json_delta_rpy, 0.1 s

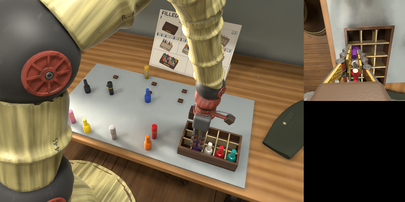R 490 -167 93, 0 -1 -100, 100 10 0, 14. Base. Camera -22 -247 820, 61 32 -72, 45 -89 -1

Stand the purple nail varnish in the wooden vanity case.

{"arm": {"position": {"x": 0.4, "y": -0.2, "z": -0.3}, "grip": 0.21}}
